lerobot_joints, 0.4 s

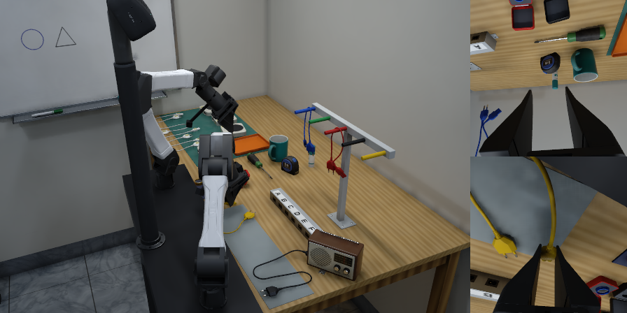R joints 68 55 57 58 104 47, 253 157 823, 28 6 -96, -34 94 -4, 18. L joints -26 -21 122 43 67 -22, 335 377 1001, 65 -11 -75, 9 99 -7, 42. Camera -144 -1137 1729, 28 84 -47, 94 -33 -3
{"right_j1.pos": 68.1, "right_j2.pos": 55.3, "right_j3.pos": 57.2, "right_j4.pos": 58.3, "right_j5.pos": 103.6, "right_j6.pos": 47.0, "right_grip.pos": 24, "left_j1.pos": -25.7, "left_j2.pos": -21.4, "left_j3.pos": 122.4, "left_j4.pos": 43.3, "left_j5.pos": 67.4, "left_j6.pos": -22.2, "left_grip.pos": 56}

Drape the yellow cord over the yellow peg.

{"right_j1.pos": 68.1, "right_j2.pos": 43.6, "right_j3.pos": 57.2, "right_j4.pos": 62.4, "right_j5.pos": 110.1, "right_j6.pos": 47.0, "right_grip.pos": 11, "left_j1.pos": -25.7, "left_j2.pos": -21.4, "left_j3.pos": 122.4, "left_j4.pos": 43.3, "left_j5.pos": 67.4, "left_j6.pos": -22.2, "left_grip.pos": 56}
